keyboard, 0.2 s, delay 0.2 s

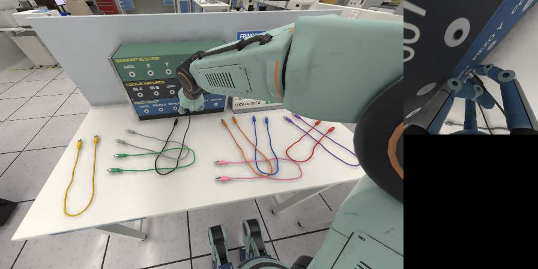R -52 355 468, -15 82 55, 22 57 -79, 26, tips 0 28 100, 15 9 146, -16 9 147. Base. Head -9 49. Camera 1276, 0 75 66, 100 0 0

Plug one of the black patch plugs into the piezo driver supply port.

> d1 f1 s14 e3 x1 thumb 0 0 2 middle 1 0 -1
